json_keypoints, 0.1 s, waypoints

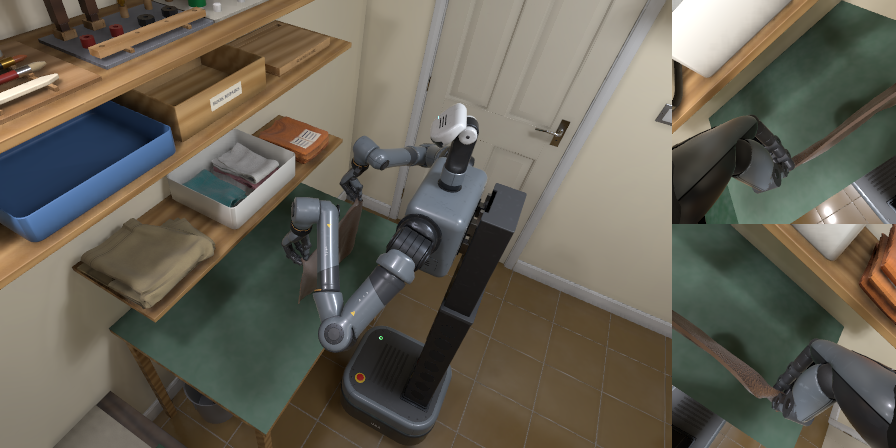R 382 -137 294, -46 1 -89, 89 -2 -46, 0, tips 17 32 123, 24 49 125, 6 48 125, -13 48 121. L 386 229 317, -46 2 -89, -89 2 46, 0, tips 13 -48 120, 24 -48 123, 6 -60 125, -13 -50 121. Base. Camera -58 998 1365, 29 -64 -71, -88 -47 7
{"right": {"points": [437.4, -138.1, 401.0, 373.2, -137.2, 299.1, 391.1, -137.5, 289.9], "thumb": [16.5, 32.1, 123.0], "index": [23.6, 49.1, 124.5], "middle": [5.6, 48.3, 125.1], "ring": [-12.6, 47.5, 120.6]}, "left": {"points": [441.3, 226.4, 423.1, 377.0, 229.1, 321.4, 394.7, 228.7, 312.1], "thumb": [13.4, -47.7, 119.6], "index": [23.6, -48.2, 123.2], "middle": [5.6, -60.3, 124.6], "ring": [-12.9, -50.2, 120.6]}, "base": [0.0, 0.0, 0.000]}

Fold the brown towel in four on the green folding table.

{"right": {"points": [438.1, -137.9, 401.0, 374.0, -137.0, 299.1, 391.7, -137.4, 289.9], "thumb": [21.1, 64.4, 108.7], "index": [21.7, 28.7, 114.5], "middle": [5.6, 37.2, 118.8], "ring": [-12.7, 47.5, 120.6]}, "left": {"points": [441.9, 226.4, 423.6, 377.6, 229.2, 321.8, 395.3, 228.8, 312.6], "thumb": [20.7, -69.1, 108.3], "index": [22.1, -33.0, 115.1], "middle": [5.6, -50.6, 119.9], "ring": [-12.9, -50.1, 120.6]}, "base": [0.0, 0.0, -0.001]}
